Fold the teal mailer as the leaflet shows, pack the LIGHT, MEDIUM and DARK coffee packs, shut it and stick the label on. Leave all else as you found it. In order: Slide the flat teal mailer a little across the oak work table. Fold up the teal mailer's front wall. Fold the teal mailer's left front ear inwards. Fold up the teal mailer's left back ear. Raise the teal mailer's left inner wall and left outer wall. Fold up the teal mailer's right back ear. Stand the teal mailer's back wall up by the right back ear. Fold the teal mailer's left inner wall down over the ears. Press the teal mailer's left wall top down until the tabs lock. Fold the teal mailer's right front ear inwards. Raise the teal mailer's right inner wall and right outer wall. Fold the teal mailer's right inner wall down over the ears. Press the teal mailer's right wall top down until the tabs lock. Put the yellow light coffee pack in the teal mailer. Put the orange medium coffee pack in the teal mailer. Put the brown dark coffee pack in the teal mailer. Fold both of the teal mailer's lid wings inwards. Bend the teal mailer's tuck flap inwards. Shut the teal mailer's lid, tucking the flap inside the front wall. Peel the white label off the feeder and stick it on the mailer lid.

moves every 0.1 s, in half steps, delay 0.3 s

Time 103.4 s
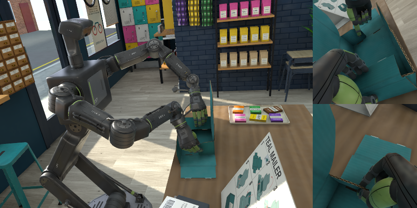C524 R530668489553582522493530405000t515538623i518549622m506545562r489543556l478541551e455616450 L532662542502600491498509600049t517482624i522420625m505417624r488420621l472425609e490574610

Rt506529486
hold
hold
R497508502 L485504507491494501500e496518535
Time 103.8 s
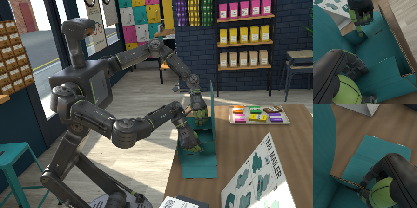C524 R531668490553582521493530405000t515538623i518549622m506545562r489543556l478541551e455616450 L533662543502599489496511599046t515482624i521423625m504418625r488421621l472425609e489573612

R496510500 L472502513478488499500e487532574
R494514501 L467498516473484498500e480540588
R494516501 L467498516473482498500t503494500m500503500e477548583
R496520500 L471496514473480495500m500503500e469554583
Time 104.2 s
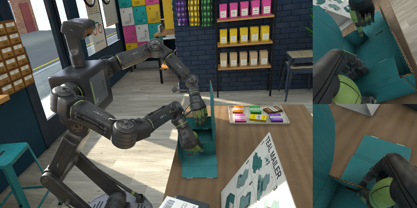C524 R531668489553582522493530405000t515538623i518549622m506545562r489543556l478541551e455616450 L531662543502599484493516598045t514481624i521424625m504418625r488421621l472425609e489574615

R494522499 L473498510472478494500i500504500
R494522499t504530485i503481489 L473498510472478494500t502497500i500504500m500503500l500501500
L478498509475478494500i500503500
L486498508489484497500t500499500i500500499m500499500
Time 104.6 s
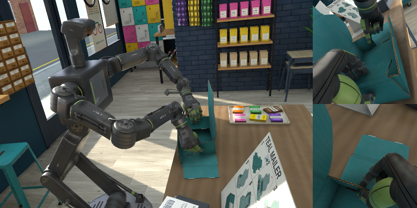C524 R531668490554581522493530405000t516538623i518548621m506545562r489543556l478541551e455616450 L526661546509593466481535591038t515476624i521425625m504421625r488421621l472425609e483583633

L493498504504490502500t500501500i500498500l500499500
L496498500510492505500t499504500i500496500m500497500r500498500l500497500
L496498500512492504500t499502500i500499500m500500499r500499500l500499500
L497498502512494504500t500503500i500498500m500498500r500498500l500497500
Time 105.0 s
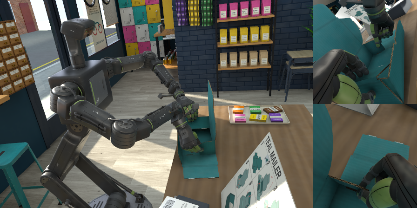C524 R531668490554581522493530405000t515537623i518548621m506545562r489543556l478541551e455617450 L522660548517588456470547583036t516475624i521426625m504421625r488421621l472426609e475596646

L498498504512494504500t500507500i500495500m500496500r500495500l500493500
L497498502510490505500t500512500i500490500m500492500r500491500l501491500
L496500500509488504500t500510500i500492500m500494500r500493500l500493500
L494500499509486504500t500510501i500493501m500491500r500491500l500493500
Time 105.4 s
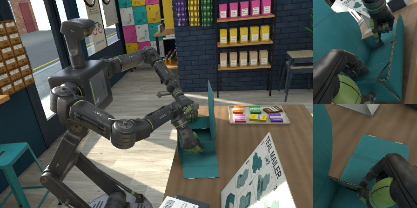C524 R531668490554581522493530405000t515537623i518548621m506545562r489543556l478541551e455617450 L521660548516592464465539585043t515478624i521423625m504418625r488418621l472423609e476589644

L492498495507484503500t500507500m500493500r500496500l500495500
L492498495507482503500t500507500i500496500m499492500r500495500l501497500
L492498495507484503500t500507500i500495500m500495500r500496500l501496499
L491498494505484504500i500495500m500501500r500496500l500495498
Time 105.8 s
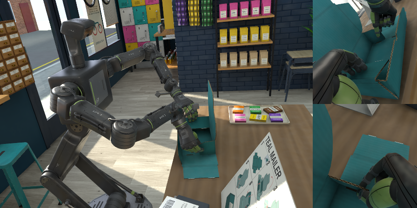C524 R531668490554581522493530405000t515537623i518548621m506545562r489543556l478541551e455617450 L520660549516595472455532584065t515490624i521413625m504408625r488408622l472412609e478583641

L491498494504482502500t500506500i500494500m500502500r500494500l499494498
L491498494504480502500i500497500
L490498492504476502500t500505500i500496500m500499500r500496500l499494498e508506490
L493500488504470502500r500502500l500496498e512512485
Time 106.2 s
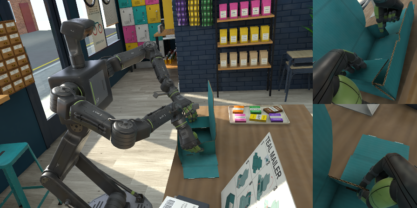C524 R531668490554581522493530405000t515537623i518548621m506545562r489543556l478541551e455617450 L519660548517596478444528578078t515498624i521407626m504403625r488403621l473408608e479580639

L492500484504466502500t500503500i500497500e517514478
L492500484503466501500i500499500
L494498483503468501500t500499500r500504500l500499500
L498498482501470502500t501494501i500503501m500502501
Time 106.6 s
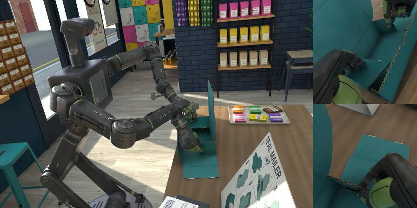C524 R531668490554581522493530405000t515537623i518548621m506545562r489543556l478541551e455616450 L517660547519597484429525566087t515504624i521403626m504402625r488400621l472404606e481582637

L501498483500474500500t501486501i500507501m500504500r500506500l500502501
L505500490t501476501i500512501m500507500l500502501
Lt501466498i500517501m500510500r500505500l500503501
L506500499499502498500t501471497i500514500
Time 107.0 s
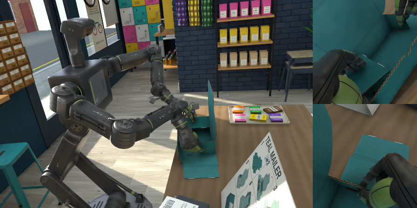C524 R531668490554581522493530405000t515537623i518548621m506545562r489543556l478541551e455616450 L516660543521597489416524549084t515501625i521403626m504403625r488402621l473403606e485585630

L507500500498504497500t502474494i500514498m500512499r499509501l500506502
L507500500t502480493i500514496m500518498r499517501l500514502
L506500499499504498500i500514497r499518501l499517502
L508500497499504498500t500496498i500504499m500511500r500513500l499510501
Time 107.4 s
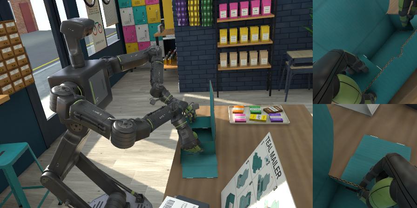C524 R531668490554581522493530405000t515537623i518548621m506545562r489543556l478541551e455616450 L517660543523597490415525546045t516475625i521421627m504410625r488407621l473407608e486586628

L509502499499504498500t499509501i500493501m500500501l500501500
L510504501t498519503i500483502m499492502r500502499l501493499
L508504502500502500500t498519502m499490501r500499499l501493499
L504504502500502500500t498517501e500494500
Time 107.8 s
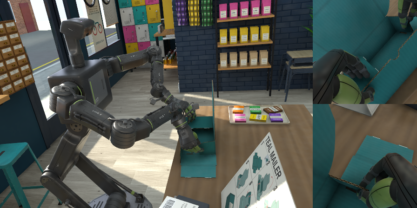C524 R531668490554581522493530405000t516537623i518548621m506545562r489543556l478541551e455616450 L518659542525596488417527549025t517470622i521434624m505427624r487417622l472423610e485586629

Lt499511500r499497500e499496503
Lt500504500r499498501l500499500
Lt500498500
Lt501494500i500502500m500501500r500500501
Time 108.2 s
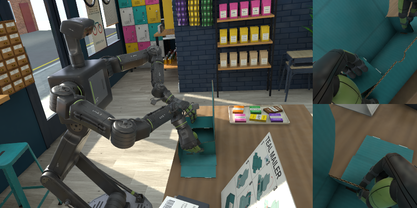C524 R531668490554581522493530405000t515537623i518548621m506545562r489543556l478541551e455616450 L519660542525596487418528550059t515491625i521418626m504417625r488417621l473415609e485586629

L500500500497500499500t501493500
R496524500 L498500501493504493500t500495500i500501500l500499500
R496526500 L498498501493506488500t500499500i500501500r500507500l500506500
R494528501 L501498502494506490500t500495500i500503500m500501500r500508500l500507500
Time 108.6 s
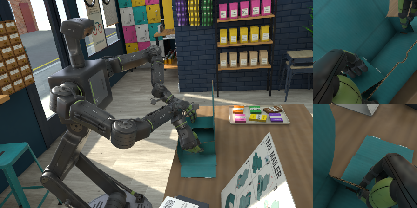C524 R531668490554581522493530405000t515537623i518548621m506545562r489543556l478541551e455616450 L519660542526596487418529550058t515491625i521419626m504417625r488415622l472415609e485587630

L506500499497508495500t500491499i500505499m500503499
L509500499499508498500t500484498i500508499m500504499
R494528499 L507502500499506498500t500487498i500505499
Lt500490499i500506500m500505500r499505500l500505500
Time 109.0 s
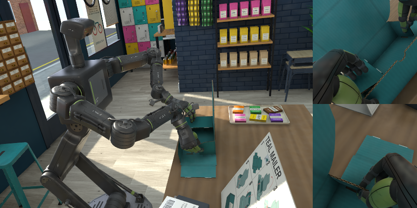C524 R531669490554581521493530405000t516537623i518548621m506545562r489543556l478541551e455617450 L519659543532593481422537551055t516489625i521421626m504418625r488421622l472420609e484590633

L503500498t500495500i500503500m500505501r499507500l500507500
Lt500498500r500501500
Lt500499500i500499500r500501499
Lt500499500m501500500r500501499
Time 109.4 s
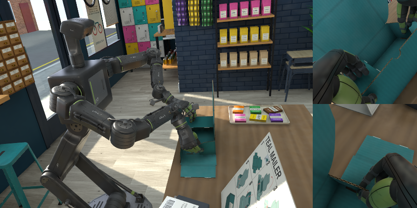C524 R531669490554581521493530405000t516537623i518548621m506545562r489543556l478541551e455617450 L520659543532592480425538554040t516481624i521428625m504423624r488423622l472424609e483590634

Lt499500500i500498501m500499500r500501500
L502502499501500502500i500499500r500500501
R496526500 L501504497503502505500t500499500i500501500m499500500r500500501
R496524500 L501506497505504508500t500501500i500500499m500499500r500498500l500498500
L499508498506504510500t500503500i500497500m500497500r500496500l500496500
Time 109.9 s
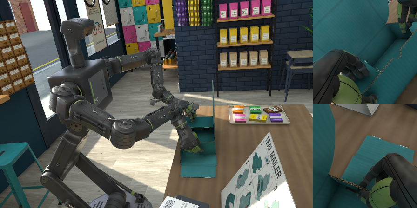C524 R531669490554581522493530405000t516537623i518548621m506545562r489543556l478541551e455617450 L520659543532593480425538554041t516482624i521428625m504425625r488424621l472428609e483590634

R496522500 L497510499506504510500i500497500
R496520500 L499512498506506510500e505482485
L501514497506506510500r500501500
L502516499506506510500
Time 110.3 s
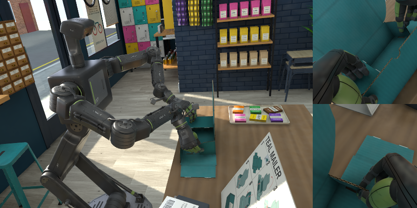C524 R531669490554581521493530405000t516537623i518548621m506545562r489543556l478541551e455617450 L520660543528594482425533557043t516484624i521427625m504424625r488421622l472426609e483588633

L500514500505506508500e503496493
R496520500 L499512498503504505500t500499500r500503500e502504499
L498508501l500501500
Lr499504500
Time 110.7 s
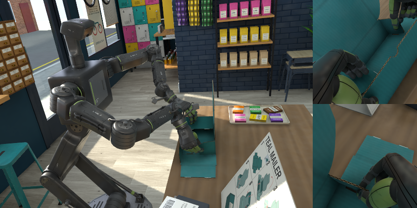C524 R531669490554581522493530405000t516537623i518548621m506545562r489543556l478541551e455617450 L520661542522596485426527561048t516486624i521425625m504422625r488418621l472424609e484584631

L498506501
hold
Lt499498500r500505500l499502500
Lr500505500
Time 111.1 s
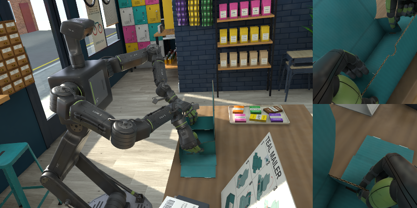C524 R531669490554581522493530405000t516537623i518548621m506545562r489543556l478541551e455617450 L520662542520597485427525563048t516486624i521425625m504422625r488418622l473423609e484584631

Le496526512
Lr500505500e492548524
Lr500505500e489552524
Ll500502500e488552522
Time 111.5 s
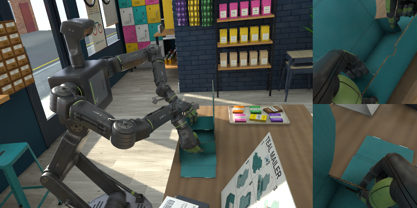C524 R531669490554581522493530405000t516537623i518548621m506545562r489543556l478541551e455617450 L520662542520597485427525563047t516486624i521425625m504422625r488419622l472424609e484584631

Lr500505500e485558521
Lt500498499e485556517
Lr500506499e483554515
L497508502e483556511
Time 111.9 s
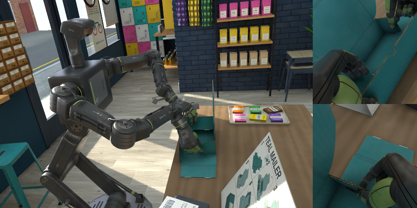C524 R531669490554581522493530405000t516537623i518548621m506545562r489543556l478541551e455617450 L520662542521597485427525563047t515486624i521425625m504422625r488419622l472424609e482594635

Lt500497500e482556509
hold
Ll499502501
Lr500504500
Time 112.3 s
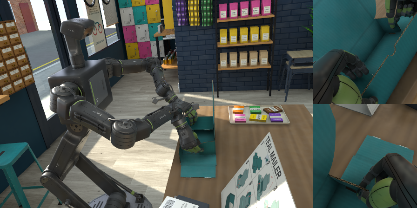C524 R531669490554581522493530405000t515537623i518548621m506545562r489543556l478541551e455617450 L520662542521597485427525563047t516486624i521425625m504422625r488421622l473424609e479605638

Lt500499500
Lr500503500
L500506504500498504500t500502500i500495500m500497500r500499500l498495500
L499506506501500506500t499503500l498493500
L498506508504504507500t499507500i500492500m500494500r499495500l499492500
L498504508504506507500t499507500r499495500l500494500
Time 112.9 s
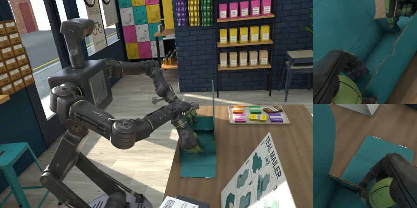C524 R531669490554581522493530405000t515537623i518548621m506545562r489543556l478541551e455617450 L520662542521597485427525563046t516485624i521425625m504422625r488422622l472424610e478609639

L498504508504504507500t499508500i500493500m500494500r499493500l501492499
L498504508503504505500t500503500r499494500l501495500
L498504508505508504500t500502500i500496500m500496500r499493500l501498500
L499502510505514504500l500499500
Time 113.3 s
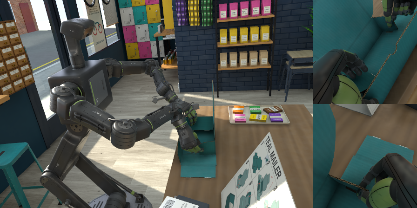C524 R531669490554581522493530405000t516537623i518548621m506545562r489543556l478541551e455617450 L519662543517598487428522566060t515491624i521417625m504416625r488416621l472415610e478607640

L500502512503520505500i500498500
L502502515502528503500r499499500l500498499
L505502516502534503500i500500501m500501500r499502501
L506502513499534503500r499503501
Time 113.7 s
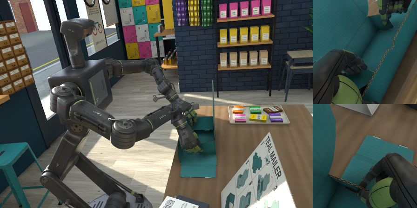C524 R531669490554581522493530405000t516537623i518548621m506545562r489543556l478541551e455617450 L519663545514598488432518571067t515494624i521413625m504412625r488408621l473411609e478605641

L506502510499530503500t500497500i500502500m500501500r500501501
L507502507498526501500t501491500i500505500m500502500l499498499
L508502505498522501500t501491500r501501500
L508500502498520501500t500492500i500504500r501500500
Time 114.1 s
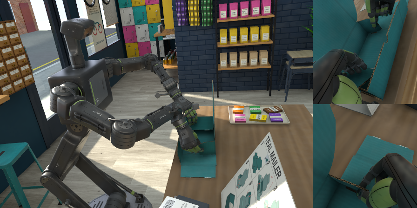C524 R531669490554581522493530405000t516537623i518548621m506545562r489543556l478541551e455617450 L519663547510598486450517585068t515495624i521412626m504412625r487407622l474412609e477599643

L507500500497520499500m500502500
L507502500497520499500r500501500
L506500499496518500500r499500500
L502500496494514499500
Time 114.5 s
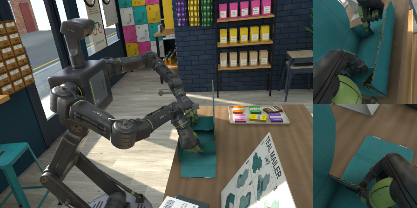C524 R531669490554581522493530405000t516537623i518548621m506545562r489543556l478541551e455617450 L521663549507598483466519592057t516486624i521417626m504412625r488408622l474413610e478596643

L501500494494510499500r500501500
L501500494493508500500r501500500
L501500494492506498500t500496500i500504500m500505500
L501500494492506498500r500501500
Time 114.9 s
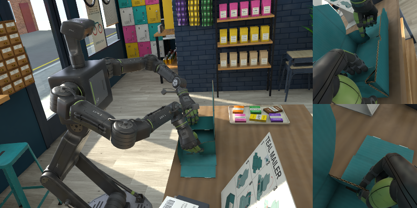C524 R531669490554581522493530405000t516537623i518548621m506545562r489543556l478541551e455617450 L522663548506597478479523595054t515484624i521418625m504413625r487408622l474413610e477602642

L501498494494506499500t500496500i500504500m500505500r499500500
L500500496497504499500t500496500i500504500m500504500
Li500504500m500504500r500501500
Lt500496500m500504500
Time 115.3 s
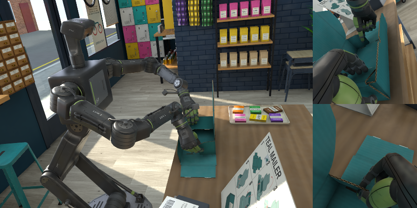C524 R531669490554581522493530405000t516537623i518548621m506545562r489543556l478541551e455617450 L523663547506596472483528594049t515482624i521420625m504416625r488408622l474413610e476605642

Lt500495500i500503500
Lt500495499m500504499
Lt500494499i500503499
hold
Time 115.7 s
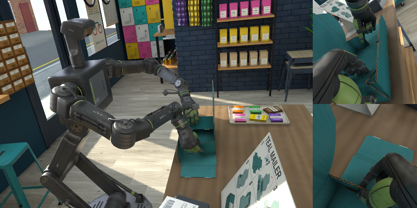C524 R531669490554581522493530405000t516537623i518548621m506545562r489543556l478541551e455617450 L523663547505596471485529594044t515480624i521423626m504419625r487409622l473413610e476606642

L499502498t501494499
L500506500m500503500
L500508500
L499508498
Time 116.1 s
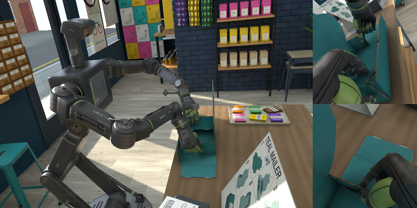C524 R531669490554581522493530405000t516537623i518548621m506545562r489543556l478541551e455617450 L523663547505596471485529594042t515479624i521425625m504420625r488409622l473413610e476606642

L499510498
L499512498
hold
L499510498
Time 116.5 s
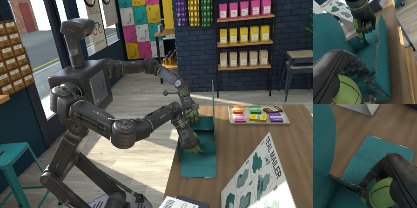C524 R531669490554581521493530405000t516537623i518548621m506545562r489543556l478541551e455617450 L523663547506595471485530594041t515478624i521425625m504420625r488409622l473413610e476607642

hold
hold
L501512497510500501500
L500512496516500499500
L500514496518500498500
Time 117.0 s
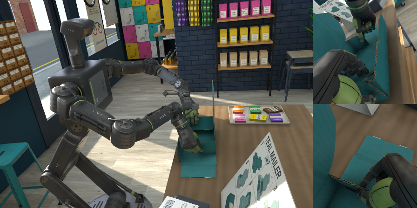C524 R531669490554581521493530405000t516537623i518548621m506545562r489543556l478541551e455617450 L523664547506595470485530594040t515478624i521425625m504420625r488409622l473412610e476607642

L502514496518500498500e517470482
L502516496521500499500e518470479
L503518498521498499500
L502518499521498499500
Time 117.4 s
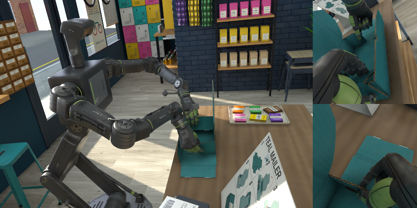C524 R531669490554581521493530405000t516537623i518548621m506545562r489543556l478541551e455617450 L523664547508598480486521597042t515479624i521426624m504419625r488409622l473412610e479602640

L503520501521500499500
hold
hold
hold
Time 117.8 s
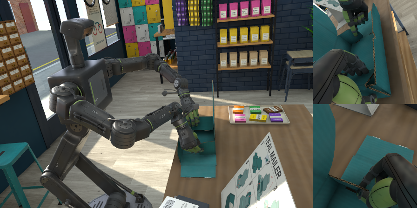C524 R531669490554581521493530405000t516537623i518548621m506545562r489543556l478541551e455617450 L523664546510599490486511598044t516480624i521425624m504419625r488409622l473412610e481598637

L503516505
R496522500 L503514505
R496524500 L502510503
R496526500 L502508503506498501500
R496528500 L503506501t499494499i500503500m500506500
L503502501t500494499
